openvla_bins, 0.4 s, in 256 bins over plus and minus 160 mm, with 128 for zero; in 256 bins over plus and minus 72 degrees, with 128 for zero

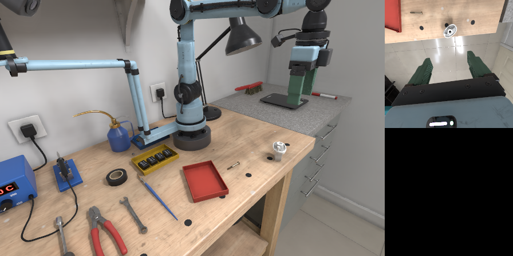R 288 -89 513, 7 88 46, 70 -37 60, 82. Camera 416, -7 -88 -46

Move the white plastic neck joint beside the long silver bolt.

125 187 177 126 102 114 222
